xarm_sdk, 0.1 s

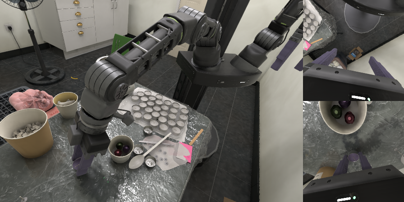R 504 -762 39, 12 -32 -94, 94 34 0, 36. L 387 -60 287, 0 0 -100, 0 100 0, 110. Camera 731 -681 460, -71 28 -64, 24 96 15
right.set_servo_cartesian([504.2, -761.8, 39.3, 179.9, 19.8, 110.0])
right.set_gripper_position(276)
left.set_servo_cartesian([387.1, -60.0, 287.4, 179.9, -0.1, -180.0])
left.set_gripper_position(850)

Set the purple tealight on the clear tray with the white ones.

right.set_servo_cartesian([503.9, -761.4, 50.8, 179.9, 19.7, 110.0])
right.set_gripper_position(231)
left.set_servo_cartesian([387.0, -59.9, 287.4, 179.9, 0.0, -180.0])
